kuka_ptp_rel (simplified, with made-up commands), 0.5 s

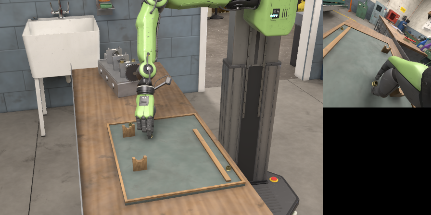R joints -55 97 84 -1 114, 388 -568 887, 0 8 -100, 95 -30 -2, 13, tips 15 27 125, 15 66 125, 7 43 74, -10 40 66. Torso joints 768. Base. Camera 1591 -704 1562, -89 13 -43, 15 99 -1

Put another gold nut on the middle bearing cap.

PTP_REL {A1 -1.11, A2 1.11, A3 3.32, A4 -7.52, A5 0.73}
GRIP(11.9)
SET_thumb({thumb_x -0.1, thumb_y 2.5, thumb_z 0.0})
SET_index({index_x 0.1, index_y -1.7, index_z 0.0})
